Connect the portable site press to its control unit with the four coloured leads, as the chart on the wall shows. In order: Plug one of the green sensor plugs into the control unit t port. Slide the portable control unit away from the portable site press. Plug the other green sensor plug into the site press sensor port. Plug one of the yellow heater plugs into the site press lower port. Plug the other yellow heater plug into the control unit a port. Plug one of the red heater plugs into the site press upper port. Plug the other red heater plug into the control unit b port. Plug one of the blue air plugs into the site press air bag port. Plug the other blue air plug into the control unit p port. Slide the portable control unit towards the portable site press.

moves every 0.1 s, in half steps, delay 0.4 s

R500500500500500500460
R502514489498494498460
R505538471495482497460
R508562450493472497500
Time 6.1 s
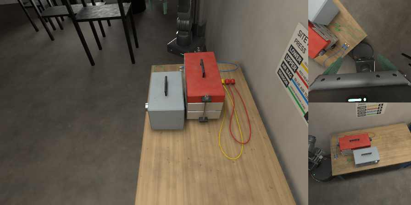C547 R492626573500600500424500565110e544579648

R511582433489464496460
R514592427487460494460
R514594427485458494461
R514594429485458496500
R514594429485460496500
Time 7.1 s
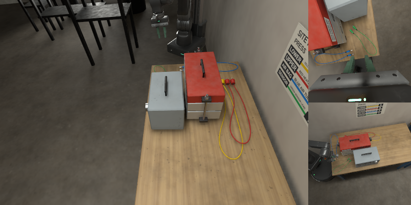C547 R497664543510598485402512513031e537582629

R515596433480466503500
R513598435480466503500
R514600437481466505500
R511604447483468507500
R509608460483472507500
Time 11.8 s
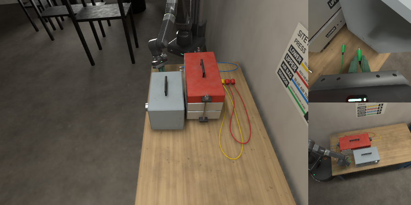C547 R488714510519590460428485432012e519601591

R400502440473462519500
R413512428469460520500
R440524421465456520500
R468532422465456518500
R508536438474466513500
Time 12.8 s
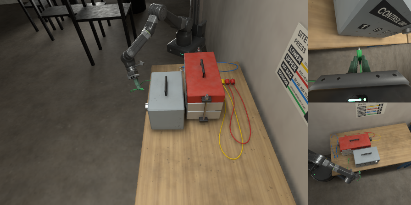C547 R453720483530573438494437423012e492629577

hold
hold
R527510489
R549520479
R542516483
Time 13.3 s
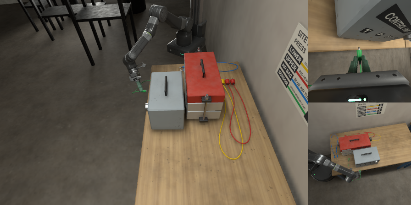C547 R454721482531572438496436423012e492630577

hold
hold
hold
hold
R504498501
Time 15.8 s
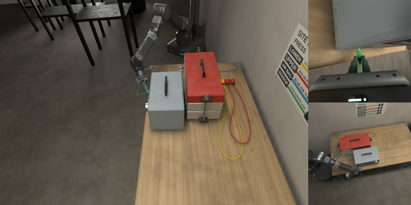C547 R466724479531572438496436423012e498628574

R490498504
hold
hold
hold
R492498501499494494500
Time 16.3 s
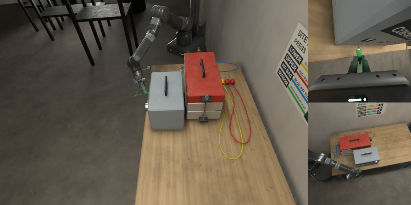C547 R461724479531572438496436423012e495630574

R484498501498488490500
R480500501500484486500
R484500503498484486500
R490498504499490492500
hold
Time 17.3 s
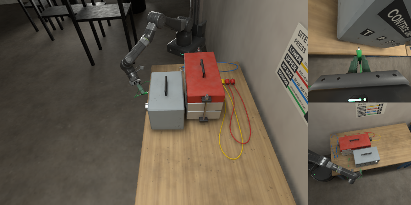C547 R457724479545568442499436424012e488639573

R510496500501508508500
R513498502502510510500
R514498502500510510500
R513498504499510508500
R513496502501510508500
R513498502502510510500
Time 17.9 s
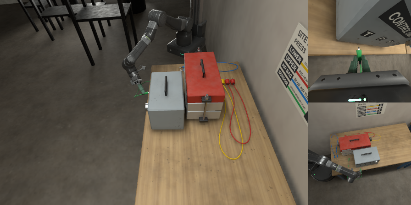C547 R459724479538570440498436424012e491634574

R513496502500510510500
R511496504500510510500
R511496504499508508500
R511498502501506506500
R509498503501504504500
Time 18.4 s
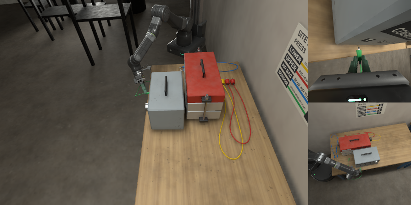C547 R462724479526573437496435424012e497628575

R508498501
R511498502
R513498502
R510498500
R512498500
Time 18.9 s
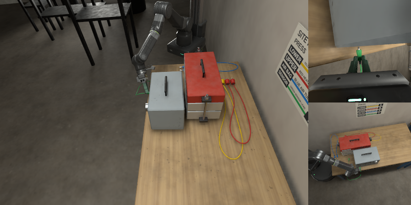C547 R464724479520574436496435424012e501624575

hold
hold
hold
R518498501
R524498500
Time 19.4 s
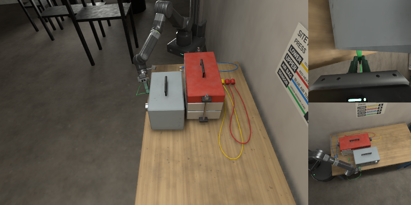C547 R465723479519574436496435424012e502623576

R524498500
hold
R508498501
R504500501
R500500500499498496500
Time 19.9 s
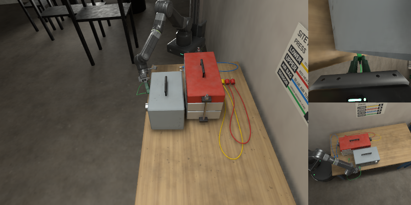C547 R467723479518574436496435424012e503622576

R500500500
R500498500
hold
hold
R500498500500500498519
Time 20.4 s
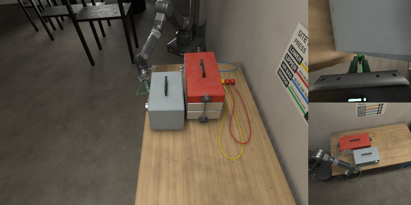C547 R467723479519574436496435424012e503623576

hold
hold
hold
hold
hold
hold
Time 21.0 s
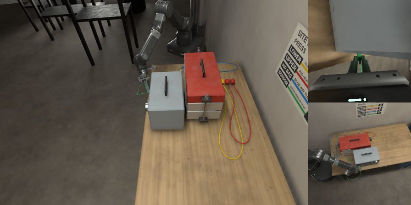C547 R467723479520574436495436424029e502623575

hold
R495476519
R486452537
R471424544
R460416537502504498500
R469430532507524491500
R489452530509544482540
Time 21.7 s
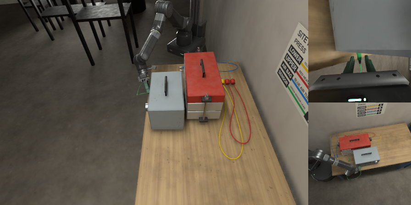C547 R466720481520574436495435424031e502620579

R510468533512556476540
R523476541511560472540
R538484546511560470540
R551490550511560470540
R570498551511558470540
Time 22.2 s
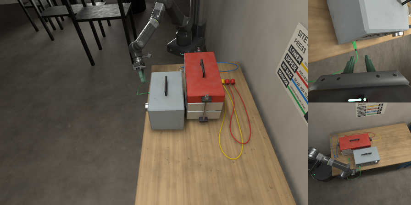C547 R459704490513576436472440425031e506608589

R584506551511558468500
R597516544511554468500
R607524532509550468500
R610532516509548468500
R607540498507546468500
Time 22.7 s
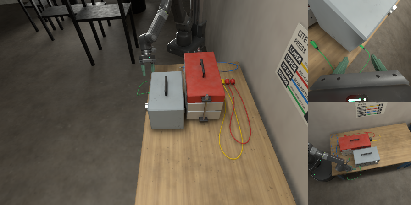C547 R473701503500580440422463450071e520597598

R593554476501544471500
R574562461498542476500
R541558453498526486500
R513548455499510494500
R500526474
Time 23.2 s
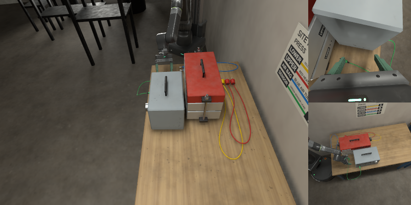C547 R501710507498584446401491489090e533596595

hold
R501496504
hold
R500498500
R501498492
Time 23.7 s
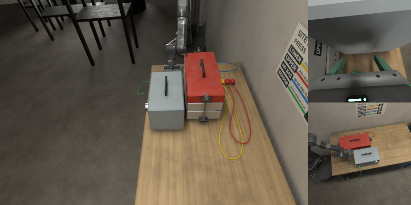C547 R508722496497584446400500506090e535603584

R502498486
R499498484
R496494487
R494490489498500500500
R496486489
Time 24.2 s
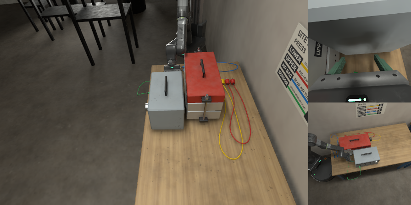C547 R508722495497584446400500505090e535604583

R495484485
R495484481496498501500
R496484474494498501500
R495484468
R496482462492500501500
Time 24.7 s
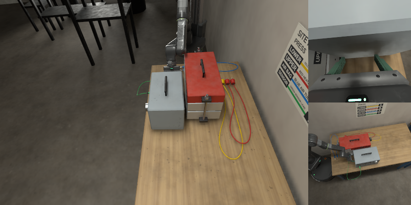C547 R508721492497584446400500506090e535604583

R495482456
R493482446488500500500
R490486439
R501506494500500500500 B500500500
R504510497
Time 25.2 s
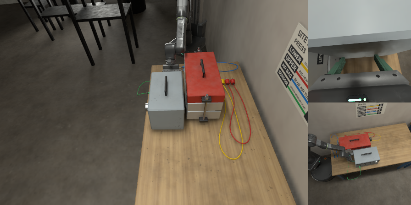C547 R507717493497585447400500506090e534604584

R504512497
hold
hold
R499496496
R500496498
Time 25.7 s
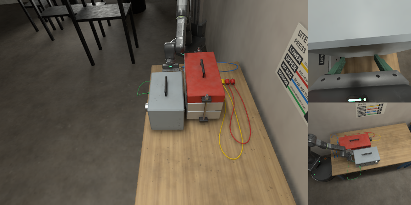C547 R506718492498586449400501506090e534603584

R500496502
R501496504
R498496502
R498492498
R497486494500500500500
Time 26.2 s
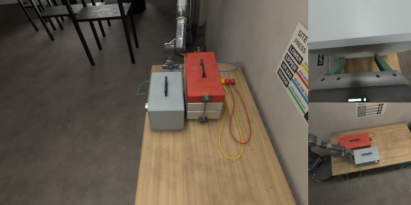C547 R506717492497586448400501506090e534603584

R499484492
R498484490
hold
R498494490
hold
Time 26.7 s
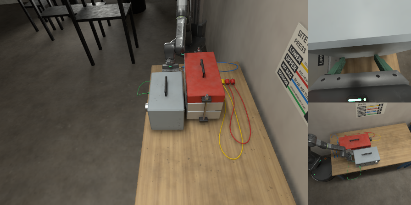C547 R506716492497586449400501506090e534603585

hold
R497494484
R497490480
R496488476
R495490472
R497492472
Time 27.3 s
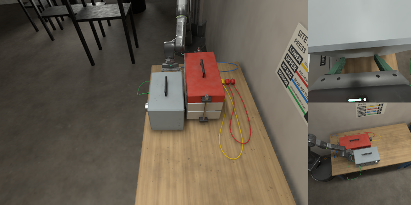C547 R506715492498586450400501506090e534603585

hold
R499496472
hold
R499496470
R496492466490498502500
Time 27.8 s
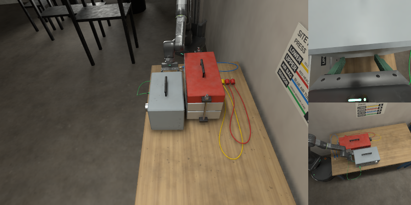C547 R505714492498587451400501506090e534603585

R495490460486498502500
R495488456484498503500
R495486450484498503500
R501506494502500500500
R501506494500500500500
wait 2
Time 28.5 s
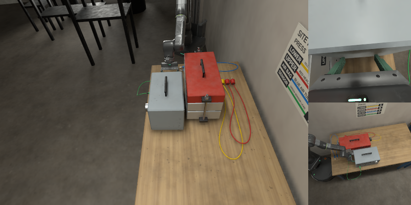C547 R504712492497586449400501506090e534603585

R498494490
R498496498494500501500
R498496523486500502500
R496496547479500506500
R491494564471506507500
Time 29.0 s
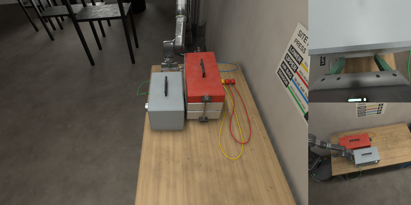C547 R504714492498587451400501506090e534602585

R488492559467510508500
R488494537474508504500
R492496514484504503500
R495502507488504502500
R499502508489502504500
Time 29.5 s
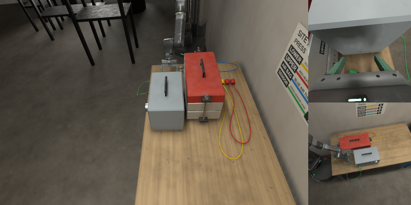C547 R503713503491575434401497510090e534596594

R501496504490502504500
R500494500492502501500
R500496500494500499500
R500498502492500499500
R500498500492500501500
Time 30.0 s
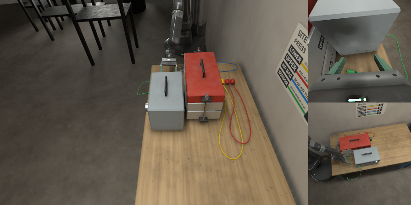C547 R501713505486566426401495514090e530595597

hold
R502498502
hold
hold
hold
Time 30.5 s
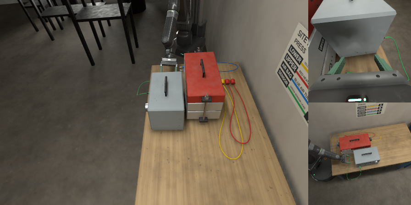C547 R501712504485562423401495516090e525596598

hold
hold
R501498504
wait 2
R506506499496496499500
R509508490490496500500
R505508483484496499500
R507508481480494499500
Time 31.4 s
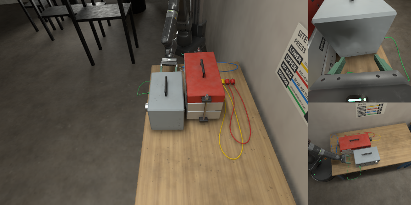C547 R501712505485562423401495515090e525596598

R509512480478492500500
R511510480478492500500
R511510480477494498500
R511510482479494497500
R509510484482494499500
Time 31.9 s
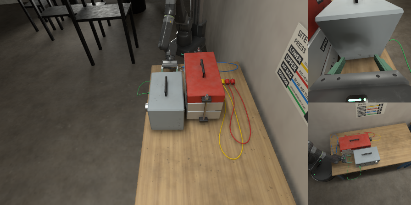C547 R504715500490551414401498511090e517602592

R508506486486494500500
R504504487492498499500
R501500484
R501498484
R500496486
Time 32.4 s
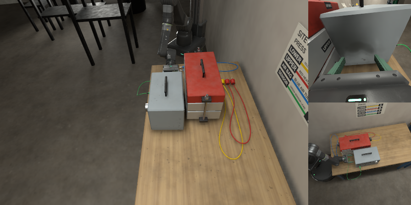C547 R506718495495536407400500505090e512610584

R498492488
R496488489
R495486485
R495486481
R494486475
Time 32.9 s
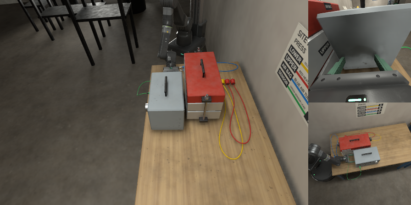C547 R506718491495535406400500506090e512611582

R495486468
R494486463
R495486458
R494486452
R493486446
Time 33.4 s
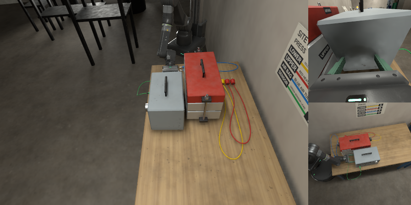C547 R505715491494535407400500506090e513610584

R501506494500500500500
R503508493500500500500
hold
hold
R498498490
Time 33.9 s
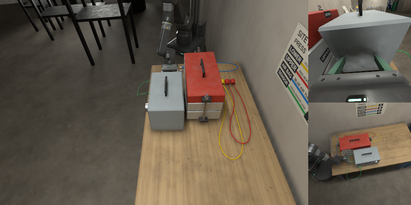C547 R504713491494535407400501506090e513608586

hold
R501498494
R501498496
R500498500
R500498500
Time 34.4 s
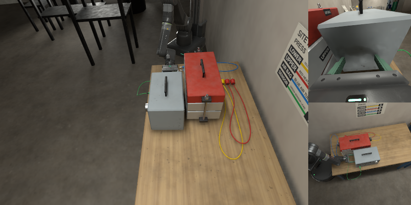C547 R504714491494536407400500506090e513608585

hold
R501498494
R500496488
R499494482
R500496476
R499496472
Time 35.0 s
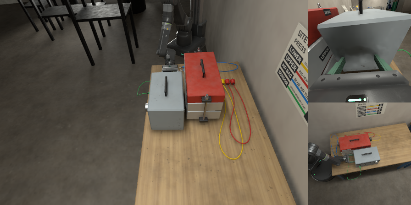C547 R504714491494536407400500506090e513608585

R499496468
R498496466
R498498464
hold
hold
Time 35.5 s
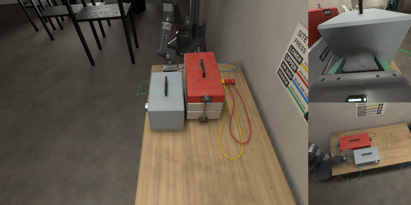C547 R504714491494537407400500506090e513608585

hold
R498496462
R497496460
R497496458
hold
R497496456
hold
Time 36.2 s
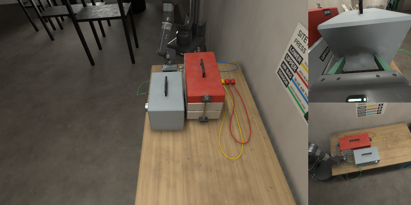C547 R504714491494537407400500506090e513608585

R501504494500500500500
hold
hold
R499498492
hold
R499498494500500500490
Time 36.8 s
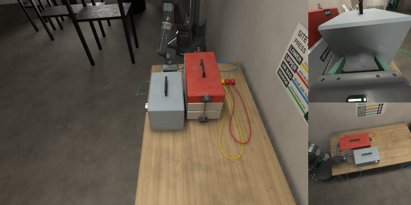C547 R505715491495538408400501506090e514608585

R501498506
R500498522500500500472
R492502536500494500500
R480502538502488502478
R466508524504480501500
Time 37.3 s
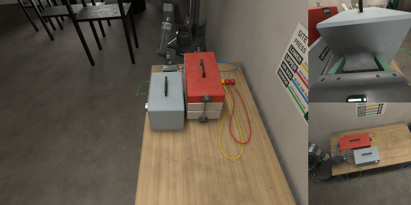C547 R504715491495538408400501506089e513608586

R455512510504472501500
R446516503506470501500
R446514505507470503500
R448514505507470503500
R448514505507470503500
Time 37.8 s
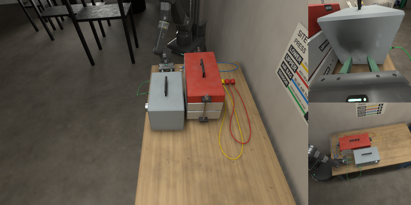C547 R498717497507540409400500492045e507608589

R446516505507470503500
R446516505507470503500
R451516500507474503500
R461514495506476501500
R479514481504482501500
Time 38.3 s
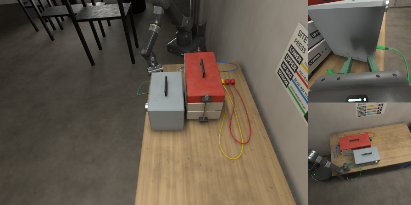C547 R483721498531546417407499464045e497615588

R498514466502490502500
R511510460
R514508465
R512504476
R509500484
